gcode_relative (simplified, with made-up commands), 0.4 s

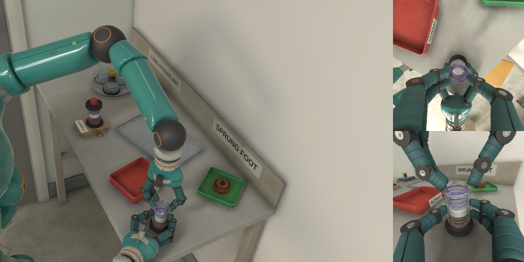R 516 -18 36, 54 83 -14, 84 -54 0, 39, tips 0 -29 145, 12 27 146, -12 27 146. L 519 -16 96, 0 1 -100, 84 -55 0, 29, tips 0 24 146, 12 -23 147, -12 -22 146. Base. Camera 380 -722 942, 21 74 -63, 98 -17 13

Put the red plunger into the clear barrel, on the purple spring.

T1 G91 G1 X0.0 Y0.0 Z0.0 A0.0 B0.0 C0.0 S23.9
T2 G91 G1 X1.3 Y20.0 Z18.8 A0.0 B0.0 C0.0 S44.3
T2 M100 (thumb) 0.0 5.5 0.0
T2 M100 (index) 0.0 -5.6 0.1
T2 M100 (middle) 0.0 -5.0 0.1
